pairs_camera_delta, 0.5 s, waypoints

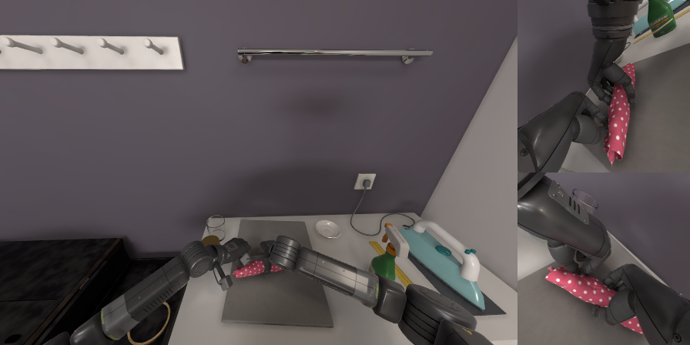R 24 338 626, -6 89 45, -20 -45 87, 32, tips 17 25 125, 21 67 126, 4 77 126, -13 66 122, -29 70 110. L -45 328 631, 22 76 62, -69 57 -45, 0, tips 15 -40 125, 16 -53 126, 7 -45 63, -10 -43 56, -22 -42 51. Base. Camera 821, 0 -90 -45

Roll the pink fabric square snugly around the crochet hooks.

R: position x=+0 y=+0 z=+0 rotation rx=-0.1 ry=+0.0 rz=+0.0 grip=-15 thumb thumb_x=+1 thumb_y=+5 thumb_z=+0 index index_x=+0 index_y=-3 index_z=+0 middle middle_x=+0 middle_y=-2 middle_z=+1 ring ring_x=+0 ring_y=-4 ring_z=+0 little little_x=+1 little_y=-3 little_z=+0 | L: position x=+0 y=+0 z=+0 grip=+1 thumb thumb_x=+2 thumb_y=-17 thumb_z=-6 index index_x=+3 index_y=+16 index_z=-7 middle middle_x=+0 middle_y=+0 middle_z=+0 ring ring_x=-1 ring_y=+0 ring_z=+0 little little_x=+1 little_y=+0 little_z=+1 | base forward=+0 left=+0 turn_left=+0.0
